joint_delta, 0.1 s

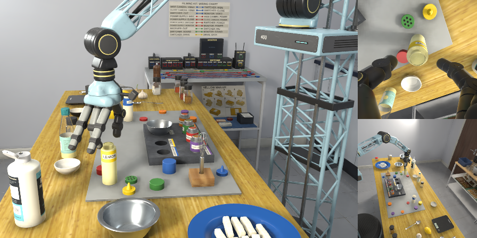R joints -11 69 -6 61 7 51 -34, 911 123 1062, -2 0 -100, 78 62 -1, 70, tips 0 -48 175, 30 125 157, 0 46 177, -30 125 157. Torso joints 821. Base. Camera 1219 1116 1455, -46 -83 -31, -88 48 2

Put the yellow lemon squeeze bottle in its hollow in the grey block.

R502498503508502485496501t500500500i500499501m500500500r500500500 B500500500
